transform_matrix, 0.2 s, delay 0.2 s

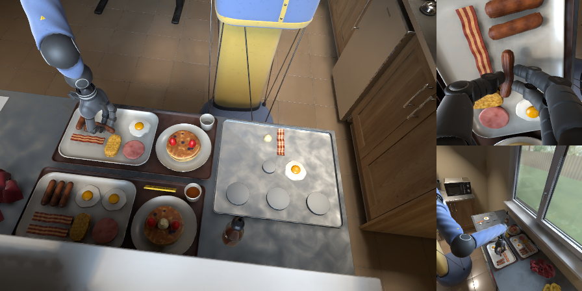R 527 -600 53, -2 0 -100, -93 37 2, 10, tips 0 -17 176, 15 16 177, -15 15 177. Base. Camera 1116 -227 938, -51 6 -86, -1 100 7
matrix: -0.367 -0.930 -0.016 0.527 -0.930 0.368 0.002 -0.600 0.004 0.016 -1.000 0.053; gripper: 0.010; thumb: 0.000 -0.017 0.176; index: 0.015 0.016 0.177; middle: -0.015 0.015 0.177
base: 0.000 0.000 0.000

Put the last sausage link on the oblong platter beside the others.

matrix: -0.368 -0.930 -0.020 0.526 -0.930 0.368 0.001 -0.599 0.006 0.019 -1.000 0.075; gripper: 0.006; thumb: 0.000 -0.015 0.176; index: 0.015 0.014 0.178; middle: -0.015 0.014 0.177
